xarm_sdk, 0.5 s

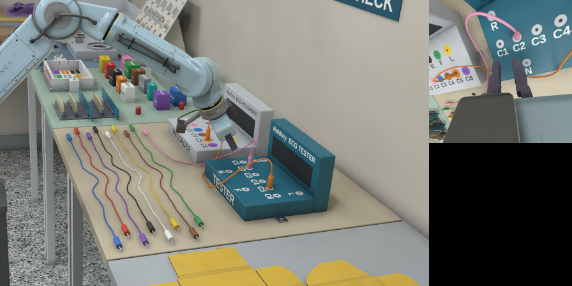R 29 -674 104, 6 -52 -85, -98 11 -14, 19. Base. Camera -1291 -114 659, 87 -34 -37, -34 -94 8
arm.set_servo_cartesian([29.0, -674.0, 104.0, -171.0, -30.4, -100.8])
arm.set_gripper_position(221)
base.move(0.0, 0.0, 0.0)

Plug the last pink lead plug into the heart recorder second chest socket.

arm.set_servo_cartesian([87.7, -643.0, 118.9, -162.9, -13.2, -116.7])
base.move(-0.2, 0.0, 0.0)
